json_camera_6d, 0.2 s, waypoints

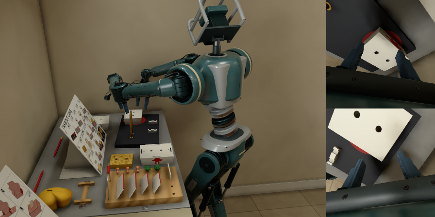R -139 -17 1985, -17 97 18, -72 -25 65, 66. L -234 5 1865, 21 82 53, -55 -35 76, 66. Base. Camera 836, -2 -92 -38
{"right": {"position": [-0.139, -0.017, 1.985], "rotation": [-0.677, 0.023, -0.735, -0.716, -0.249, 0.652], "gripper": 0.066}, "left": {"position": [-0.234, 0.005, 1.865], "rotation": [-0.807, 0.456, -0.376, -0.551, -0.351, 0.757], "gripper": 0.066}, "base": [0.000, 0.000, 0.000]}

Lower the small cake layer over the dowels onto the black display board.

{"right": {"position": [-0.139, -0.017, 1.985], "rotation": [-0.677, 0.022, -0.736, -0.717, -0.248, 0.652], "gripper": 0.066}, "left": {"position": [-0.232, 0.020, 1.875], "rotation": [-0.704, 0.518, -0.487, -0.675, -0.274, 0.685], "gripper": 0.066}, "base": [0.000, 0.000, -0.001]}
